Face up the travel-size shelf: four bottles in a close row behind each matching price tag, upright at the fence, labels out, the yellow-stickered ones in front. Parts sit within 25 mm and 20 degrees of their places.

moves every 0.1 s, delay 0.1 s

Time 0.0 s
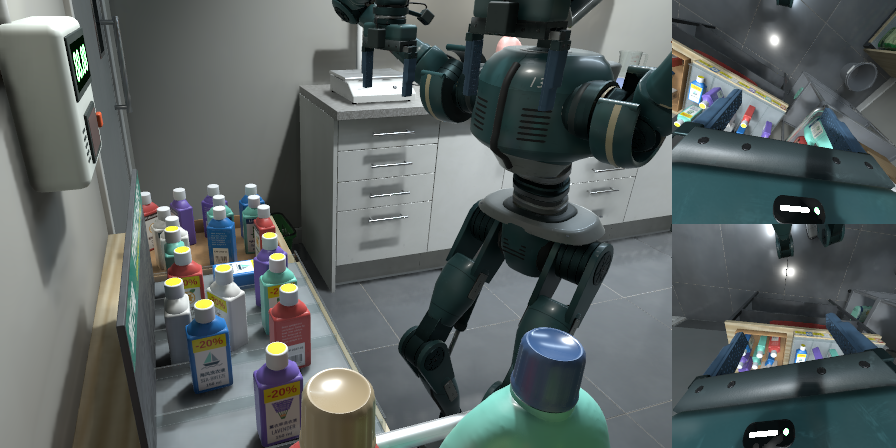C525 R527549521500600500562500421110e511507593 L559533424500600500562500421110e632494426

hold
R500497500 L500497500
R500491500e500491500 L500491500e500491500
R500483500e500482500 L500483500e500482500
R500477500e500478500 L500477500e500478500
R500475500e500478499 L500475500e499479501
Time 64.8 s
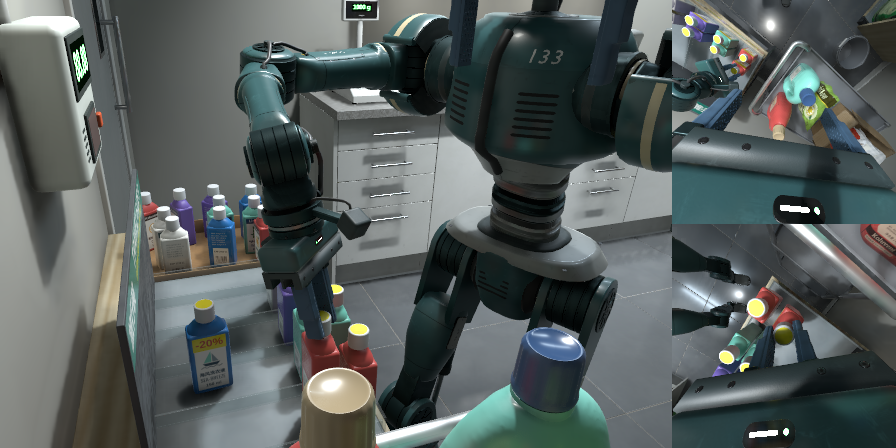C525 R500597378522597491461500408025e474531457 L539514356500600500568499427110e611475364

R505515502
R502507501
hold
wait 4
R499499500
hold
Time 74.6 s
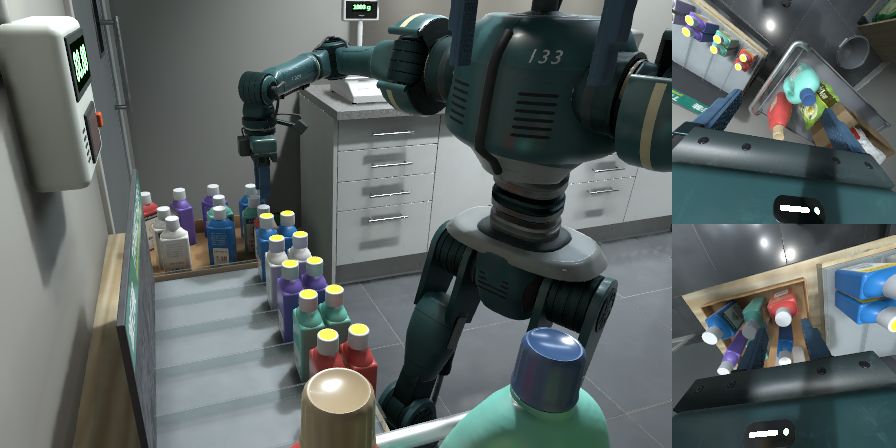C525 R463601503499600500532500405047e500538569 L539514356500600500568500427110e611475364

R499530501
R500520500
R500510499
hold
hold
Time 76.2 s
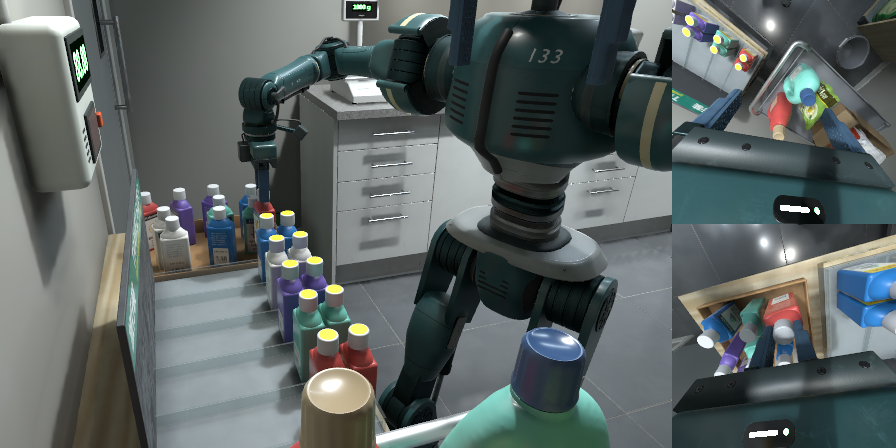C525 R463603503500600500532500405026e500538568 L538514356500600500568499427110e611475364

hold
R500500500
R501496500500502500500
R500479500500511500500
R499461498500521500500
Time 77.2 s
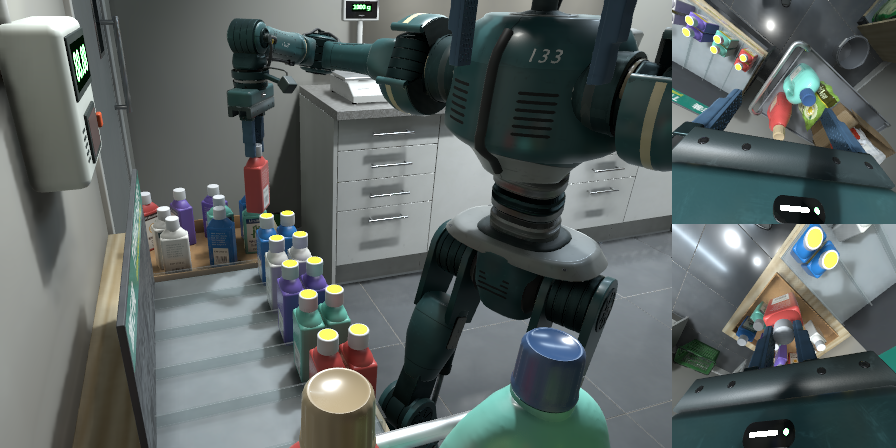C525 R461576494500600500473500404026e490535562 L539514356500600500568499427110e611475364

R493472445500540500500
R495483442499540501500e466475452
R497495439499540501500e472475452
R500504439499540500500
R502511440499540500500
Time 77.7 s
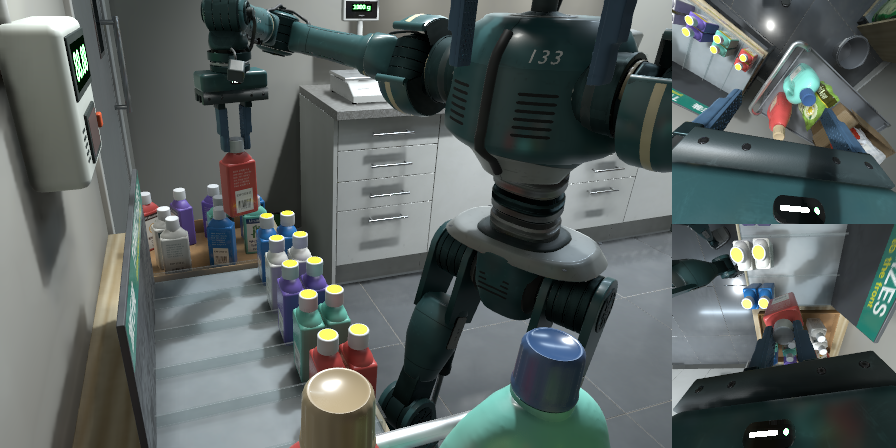C525 R458565460500600500411500455026e470521537 L539514356500600500568499427110e611475364

R505516440500540500500
R508518441500540501500
R510519442499540501500
R512519442499540501500
R515519443499540500500e501498443
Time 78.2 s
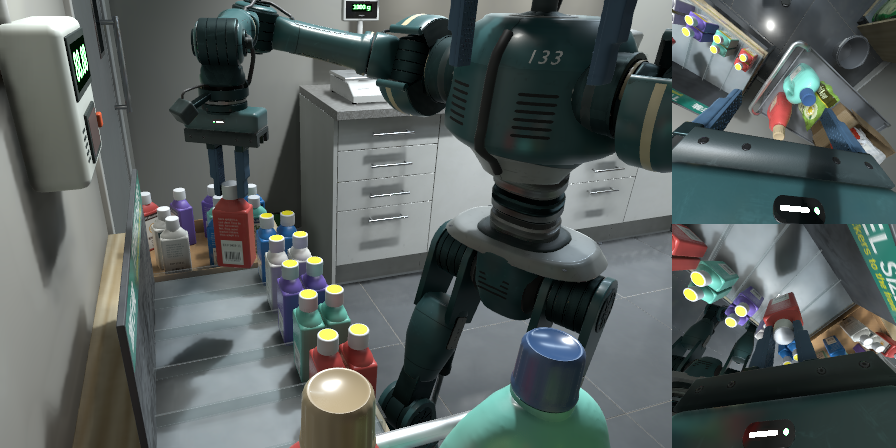C525 R463574428500600500404500529026e462517506 L539514356500600500568499427110e611475364

R518519443499540500500
R520519445499540501500
R523520447500540501500
R525519447500538500500
R526518449499534500500
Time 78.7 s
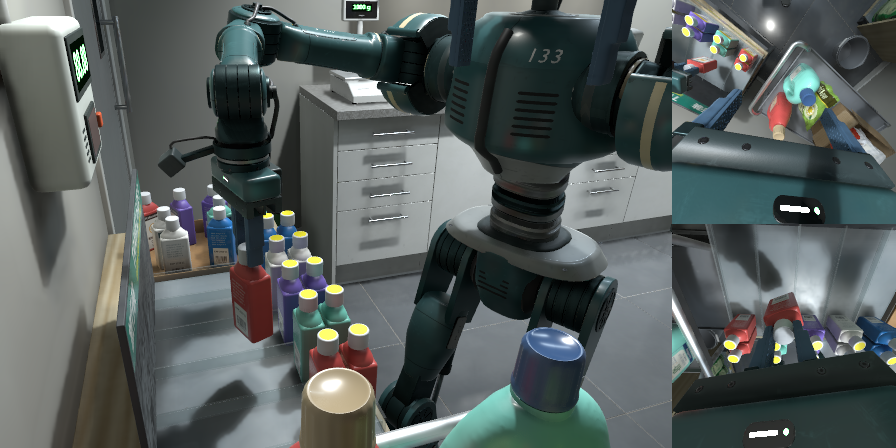C525 R475584397500600501450499587026e466518474 L538514356500600500568499427110e611475364

R527520451499523501500
R527521456499511501500
R522525472
R515528487
R507524497
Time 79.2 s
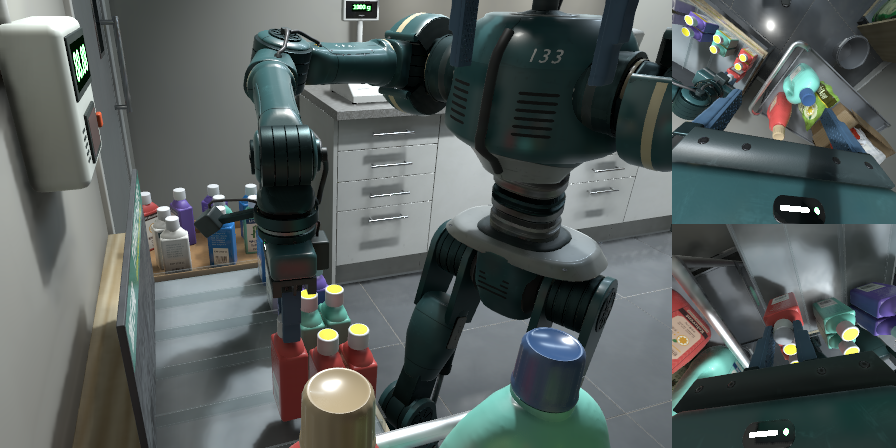C525 R489595376500600500477500597026e479525450 L539514356500600500568500427110e611475364

R503517501
R502509501
hold
hold
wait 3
R499499501
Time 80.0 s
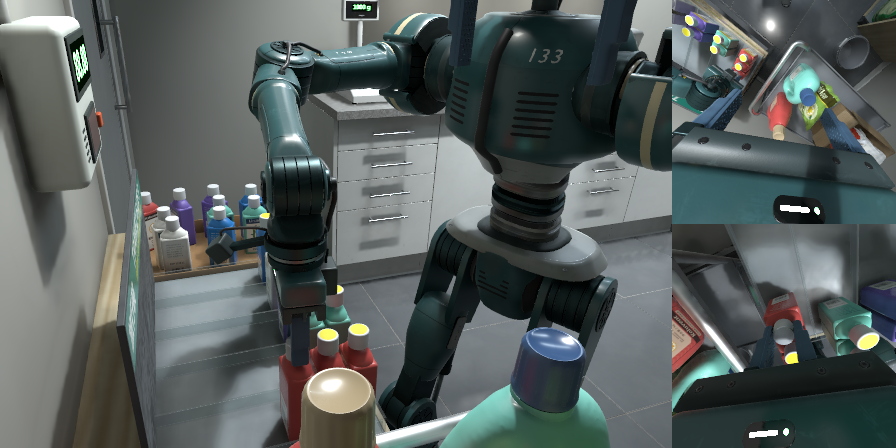C525 R491603376500600500476500597026e480530448 L539514356500600500568500427110e611475364

hold
hold
hold
R500500500500500500510
R500500500500500500509
hold
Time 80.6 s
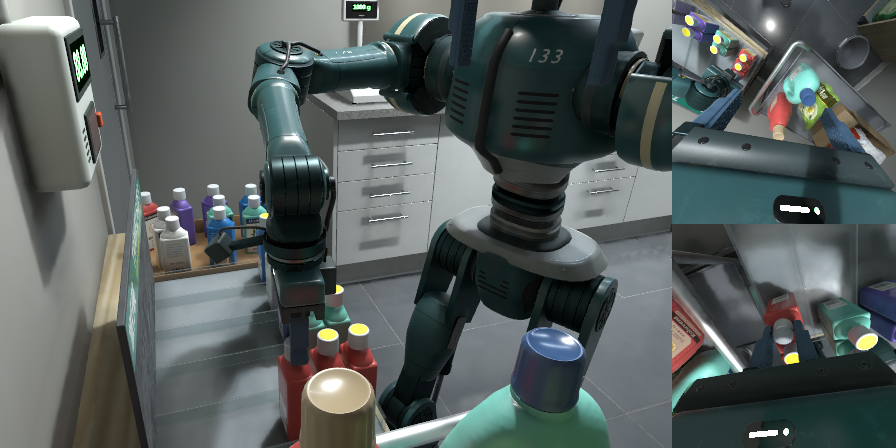C525 R491602376500600500476500597032e480530449 L539514356500600500568500427110e611475364

hold
R500491501500500500512
R499474503500501500500
R493469514500503500500
R486480530500505500500e480481529
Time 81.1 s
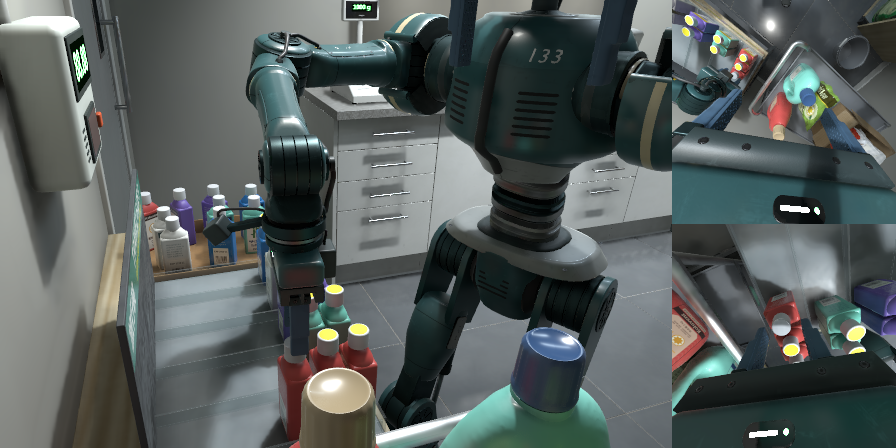C525 R490595377499600499478501597047e479527450 L539514356500600500568500427110e611475364

R479493544500506499500
R474498553500506499500
R472500556501507500500
R471500558501507500500
R470500558501507500500
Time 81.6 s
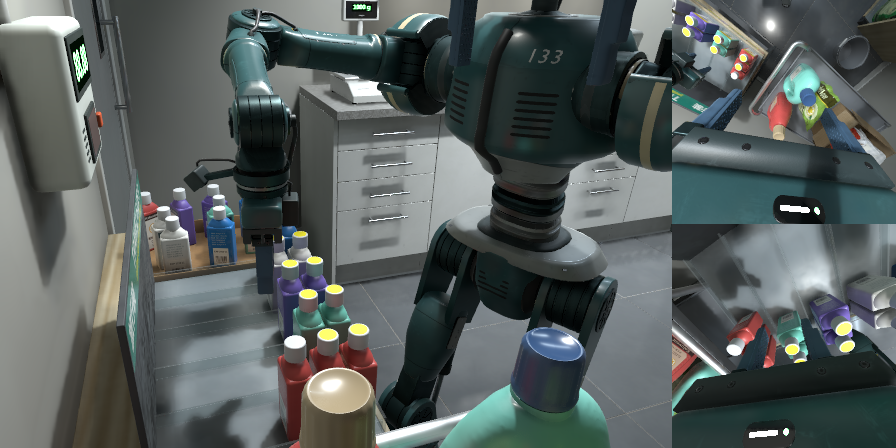C525 R477592403500600499490501599047e466520473 L538514356500600500568500427110e611475364

R469501557501507500500
R467502557501507500500e495499556
R467504556500506500500
R467504555500507500500
R466505555501507500500
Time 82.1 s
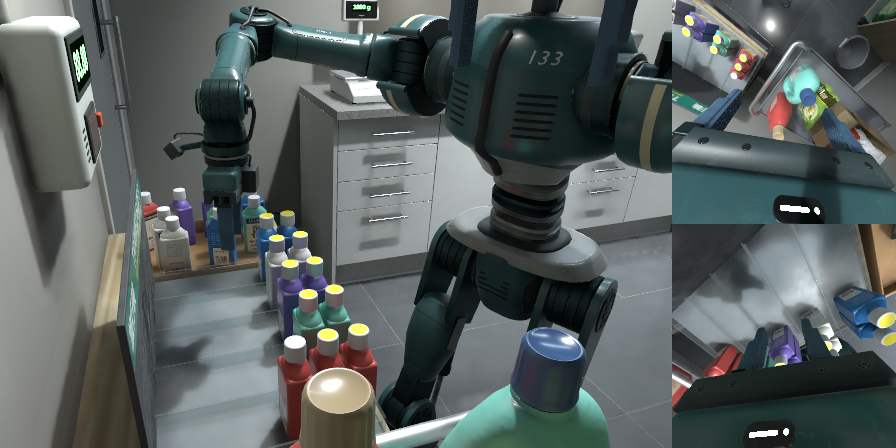C525 R460593434500600499502501600047e461520505 L539514356500600500568500427110e611475364

R465505555501507500500
R465505554501507500500e512506544
R464504552500507500500e513506538
R463504551500506500500e513506532
R463505552501507500500
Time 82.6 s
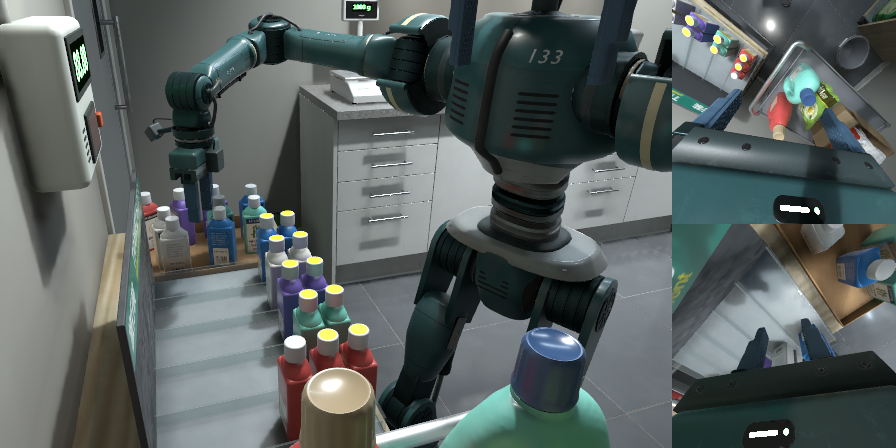C525 R442595461500600499515501599047e466524531 L539514356500600500568500427110e611475364

R462505551501507500500
R461505551500507500500
R460504550500507500500
R460504550501507500500
R459505549501507501500
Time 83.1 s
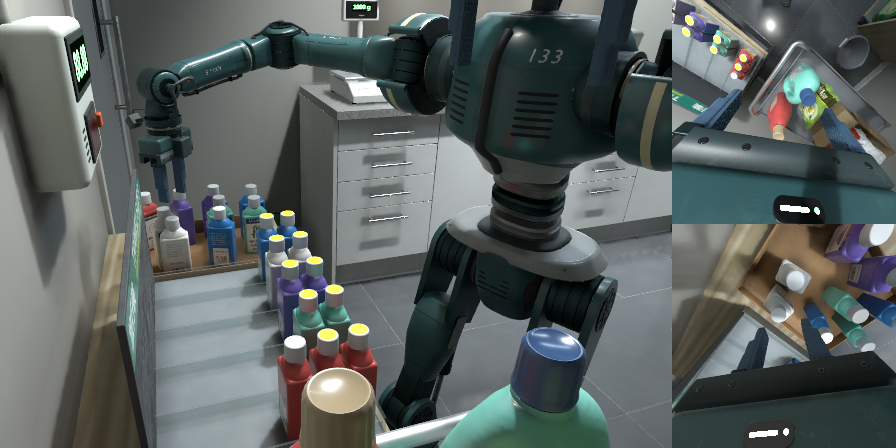C525 R417597491500600500529500596047e472528542 L539514356500600500568500427110e611475364

R459505547500507501500
R460504544500507501500
R466503536500506501500
R474502525500505501500
R483501516501503501500
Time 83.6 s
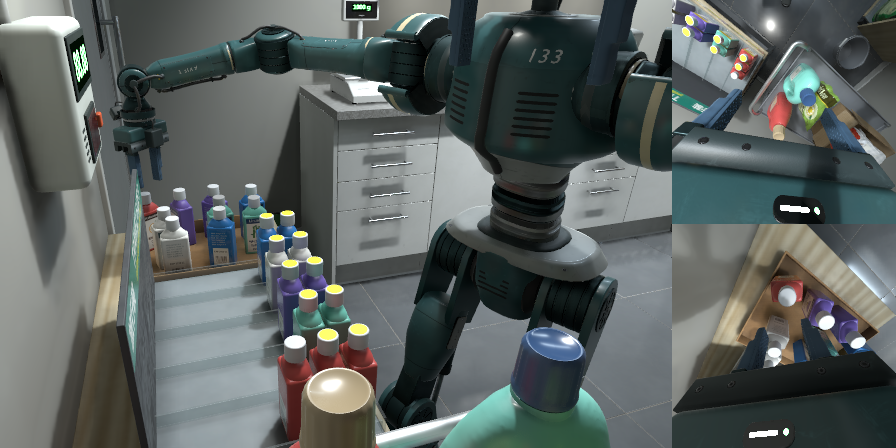C525 R397600515500600500540500591047e469530537 L538514356500600500568500427110e611475364

R489501510
R493501506
R496500502500500500500
R499500500
hold
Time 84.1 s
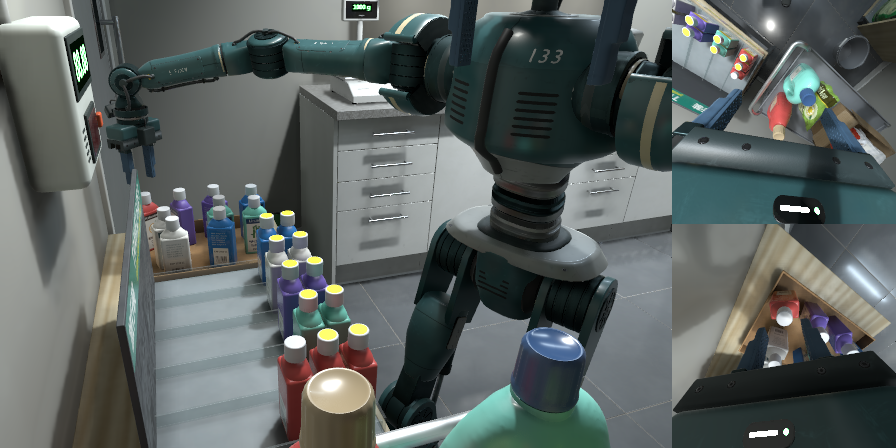C525 R392600520500600501542500591047e466532531 L539514356500600500568500427110e611475364

hold
R499517500
R499532500500500500492e495510489
R499531500
R499520500
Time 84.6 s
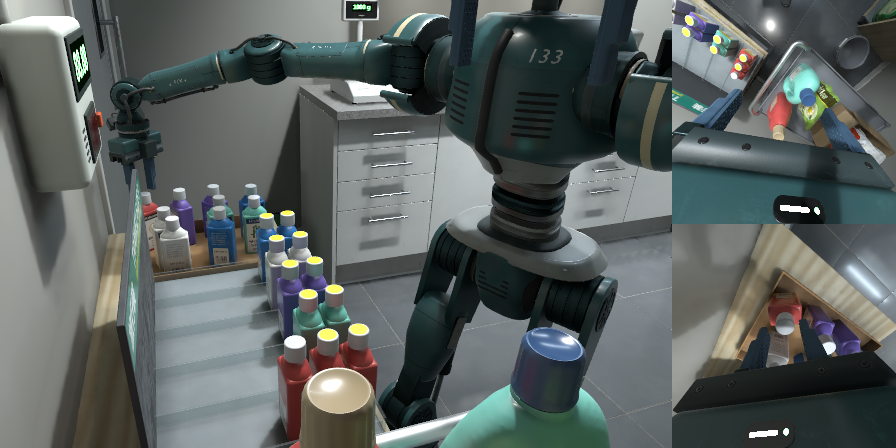C525 R392609519500600501542499591039e465534528 L538514356500600500568499427110e611475364

R500510500
hold
R500500500
R500499500500500500478
hold
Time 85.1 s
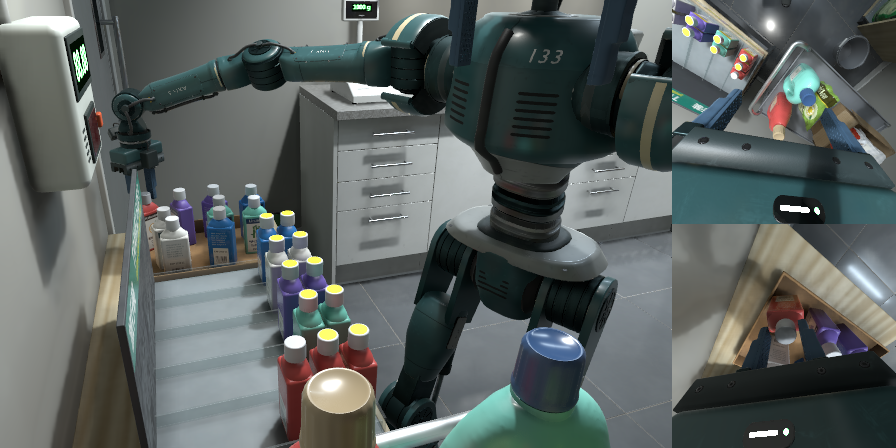C525 R392613519500600500542500591039e464536526 L539514356500600500568500427110e611475364

R500500500
hold
R500497500
R500477500
R500458500
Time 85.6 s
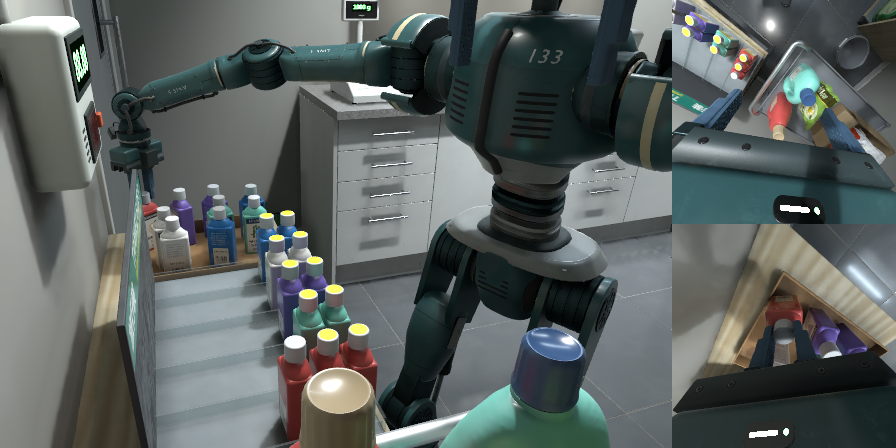C525 R392612519500600501542500591025e464536526 L538514356500600500568499427110e611475364

R501467500
R501488500
hold
hold
R503478500500498500500
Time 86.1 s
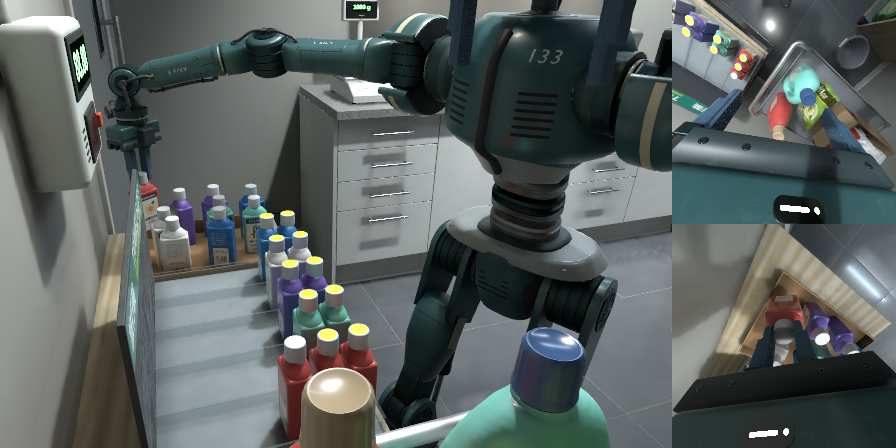C525 R392601519500600501542499591025e465531530 L538514356500600500568499427110e611475364

R506456500500495500500
R511446500500492500500
R517448497500491500500
R528464486500491500500
R538481474500490500500
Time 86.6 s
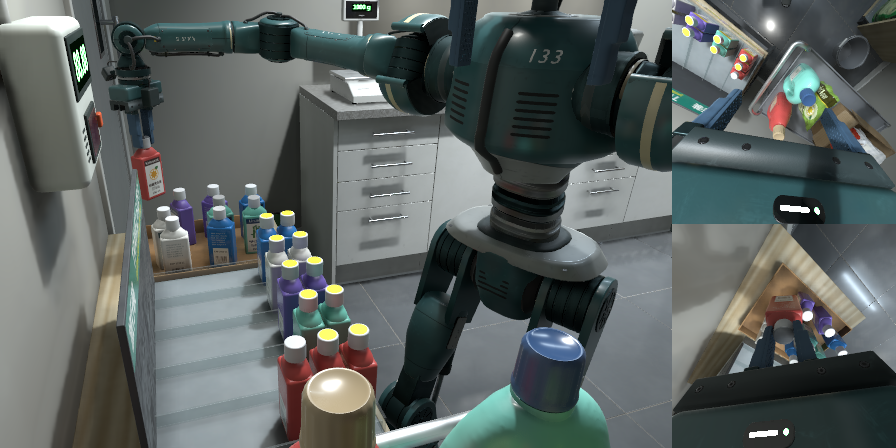C525 R398577518499600501531499595025e470524538 L538514356500600500568499427110e611475364

R541493462500490499500
R540498452499491499500
R537500446500491499500
R535501443500490499500e494492490
R533502441500490499500
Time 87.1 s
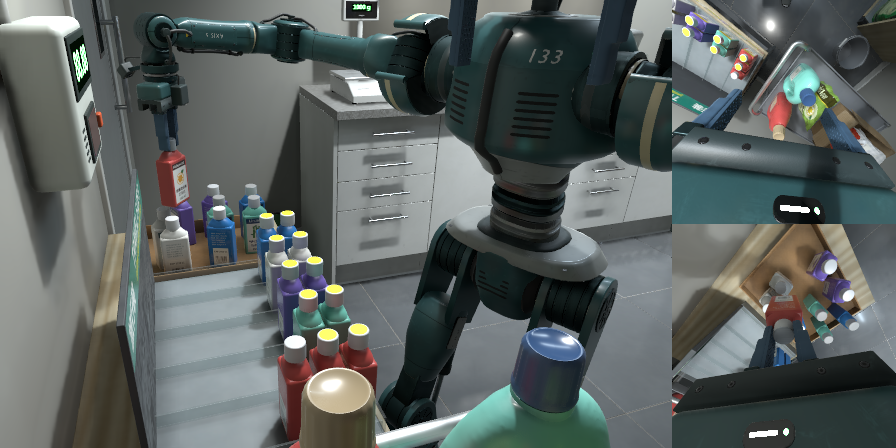C525 R419574495499600501513499599025e475526547 L538514356500600500568499427110e611475364

R531502441499490499500
R530505441499490499500
R528508441500491500500
R528510440500490500500e484487461
R527510440500490500500
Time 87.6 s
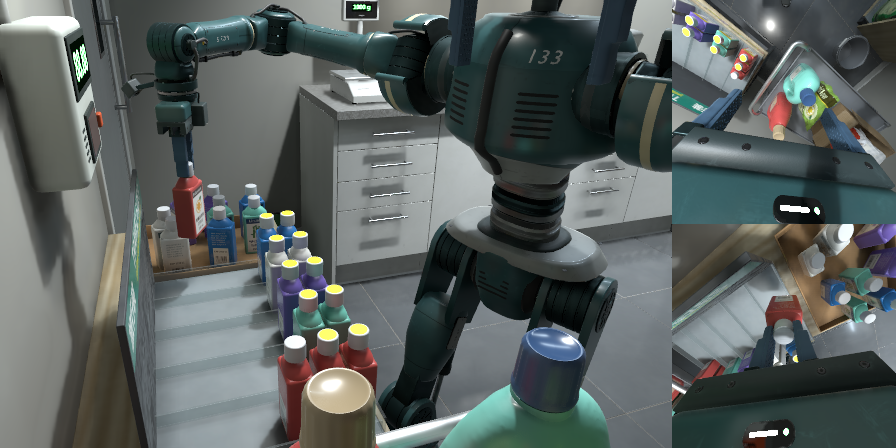C525 R436577463499600501495499600025e468521534 L538514356500600500568499427110e611475364

R526509441499491500500
R526509441499491499500
R525509441500490499500
R524509440500490500500e496497444
R524510440500491500500e501497443
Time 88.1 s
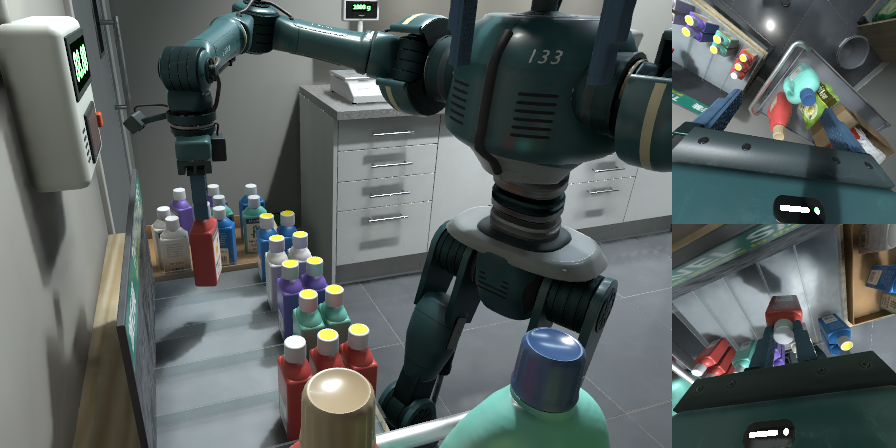C525 R451583431500600501476499597025e462517507 L538514356500600500568499427110e611475364

R525509441499491500500
R525509442499490500500
R524509441499490501500
R525509442500491501500
R526509442500492500500
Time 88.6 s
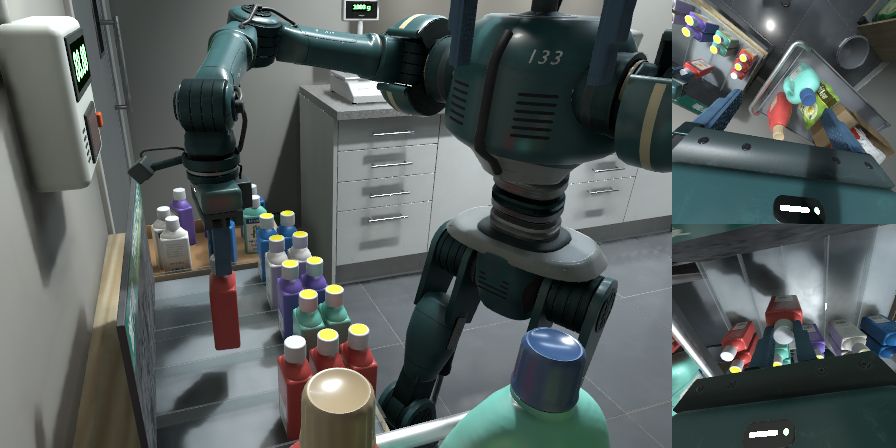C525 R465588398500600500459500591025e465518475 L538514356500600500568499427110e611475364

R526510443499494500500
R526512449499497500500
R522518466
R516524483
R509523495
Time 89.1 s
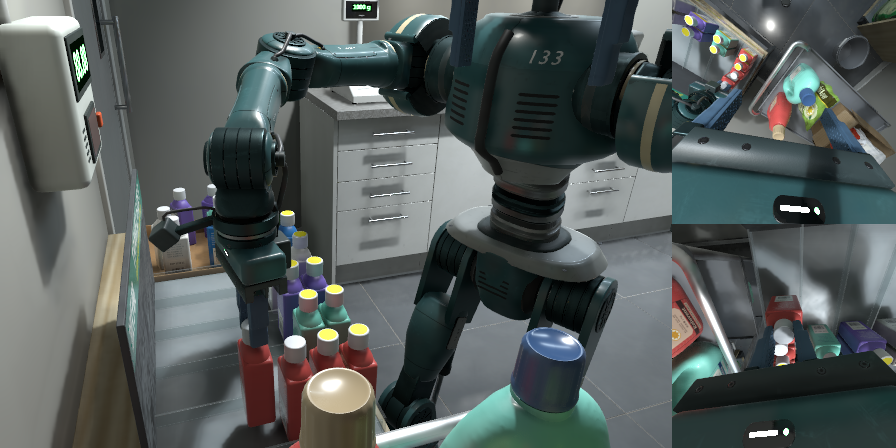C525 R479596373500600500452500588025e481527448 L539514356500600500568500427110e611475364

R505516500
R502508500
hold
hold
hold
R500500501500500500510
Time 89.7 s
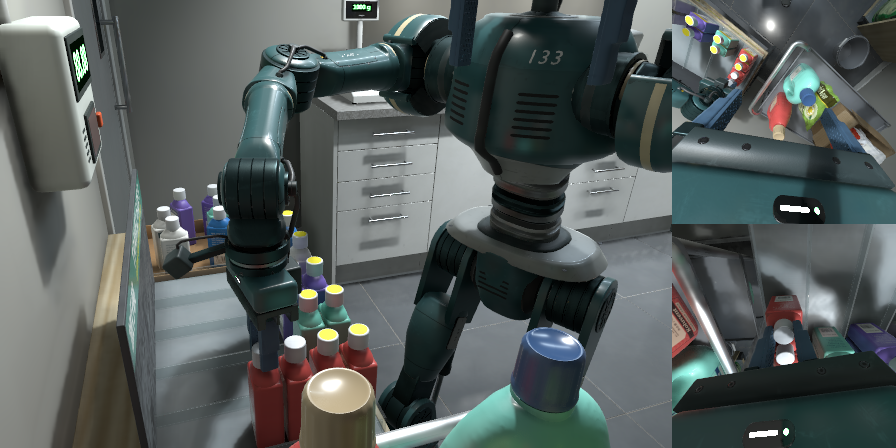C525 R481602373500600500452500588025e482531446 L539514356500600500568500427110e611475364

hold
hold
hold
R500491501500499500511
R500474504
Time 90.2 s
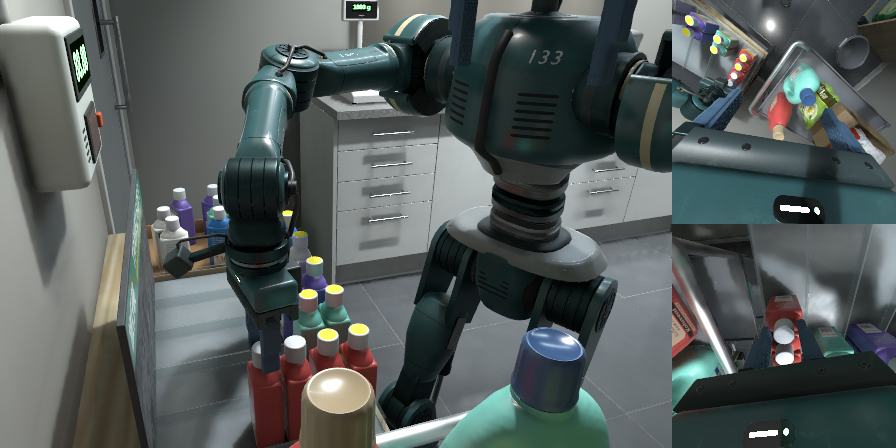C525 R481602373500600500452500588040e482531447 L539514356500600500568500427110e611475364

R500470515500496500500
R500480533500491500500
R499492550500487500500e470482545
R499498560501486500500e471484553
R499500565501486500500
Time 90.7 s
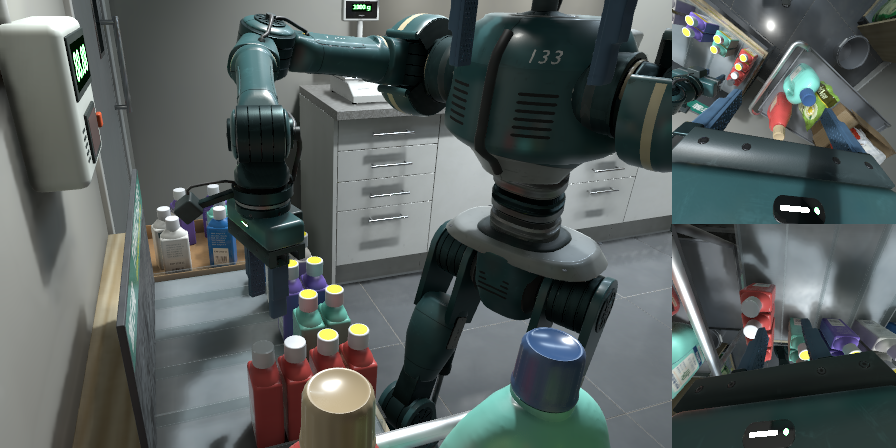C525 R481592390499600499440500580046e472521460 L538514356500600500568500427110e611475364

R498501566501486500500
R496501566500486499500
R494501566501486499500
R493501566501486500500
R493501566501485500500e501502566
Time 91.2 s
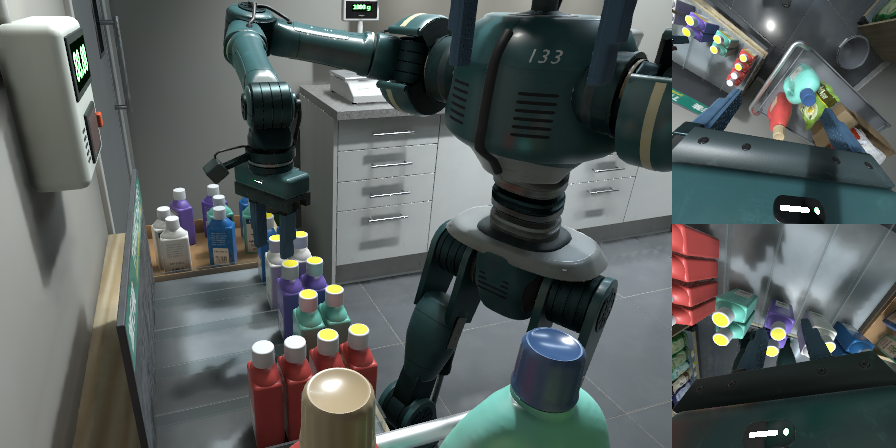C525 R479592426500600499421500561046e461518494 L538514356500600500568500427110e611475364

R491501566501485500500e507506569
R489501565501486499500e514510570
R488501565501486499500
R487501565501485500500
R486501565501486500500
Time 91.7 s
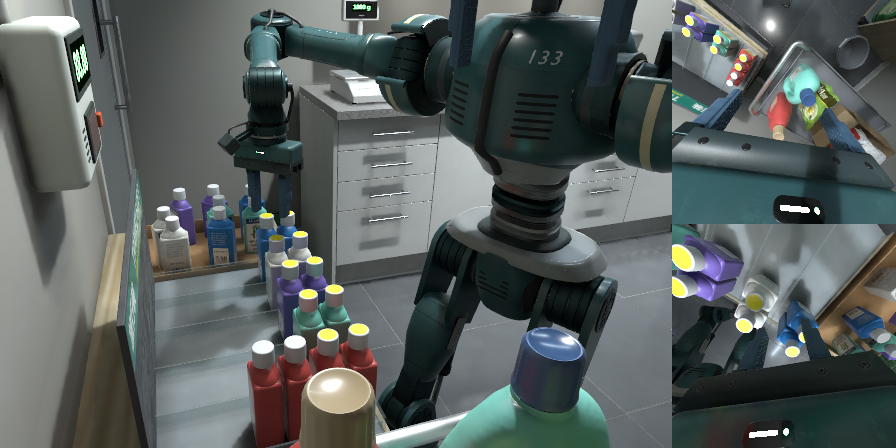C525 R473591461500600499407501537046e467523532 L538514356500600500568500427110e611475364

R484501565501486500500
R483504564501486500500
R482510563501486500500
R481514561501486500500e546525531
R481515559501485500500
